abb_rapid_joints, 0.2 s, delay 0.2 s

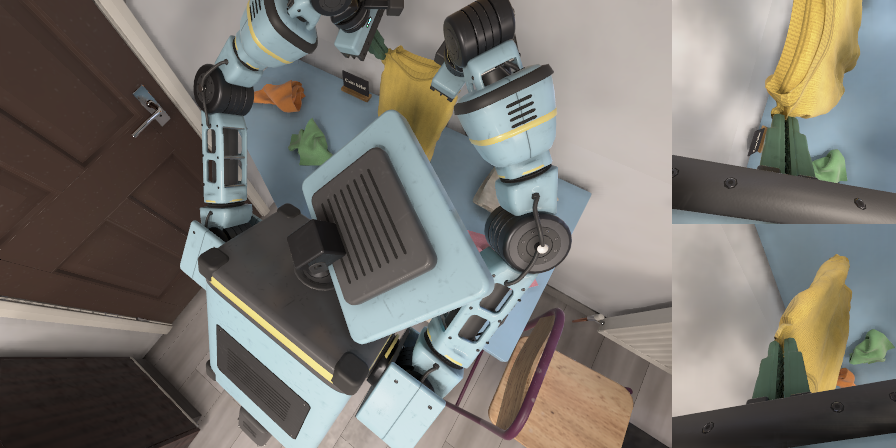R joints 155 6 -68 58 89 -103 -31, 580 -14 1251, 45 19 -87, -89 10 -44, 3. L joints 161 28 -82 72 102 -97 142, 577 155 1254, 46 -18 -87, -89 -10 -45, 2. Torso joints 325. Base. Camera 66 -163 1746, 25 30 -92, 59 -80 -10
T_ROB_R: MoveAbsJ [154.5,6.0,-68.1,58.0,88.7,-102.7,-30.8], vmax, fine, tool0;
T_ROB_R: g_MoveTo 3.5;
T_ROB_L: MoveAbsJ [161.1,27.9,-82.0,71.6,102.5,-97.5,142.3], vmax, fine, tool0;
T_ROB_L: g_MoveTo 2.1;
Set_torso [324.9];
Set_base [0.0,0.0,0.0];

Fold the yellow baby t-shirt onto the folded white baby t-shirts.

T_ROB_R: MoveAbsJ [154.5,6.1,-68.1,58.1,88.6,-102.7,-30.9], vmax, fine, tool0;
T_ROB_R: g_MoveTo 3.7;
T_ROB_L: MoveAbsJ [161.2,27.9,-82.0,71.6,102.4,-97.5,142.3], vmax, fine, tool0;
T_ROB_L: g_MoveTo 3.4;
Set_base [0.1,-0.4,0.0];
